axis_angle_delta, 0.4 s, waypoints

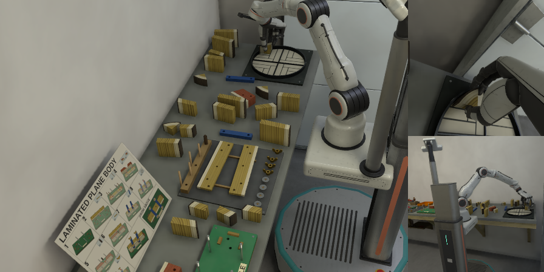R 496 -582 924, 1 -1 -100, -28 -96 1, 40, tips 22 34 176, 34 98 179, 9 94 178, -14 61 79, -31 60 73. Base. Camera 51 1382 2164, 30 -67 -68, -94 -32 -9

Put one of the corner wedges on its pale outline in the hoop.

position: 0.4 -0.4 -0.9; rotation: -0.91 -0.42 0.00 0.1; gripper: 4.0; thumb: 0.0 -0.1 0.0; index: 0.0 0.0 0.0; middle: 0.0 0.0 0.0; ring: 0.0 0.0 0.0; little: 0.1 0.0 0.0
base: 0.0 0.0 0.0
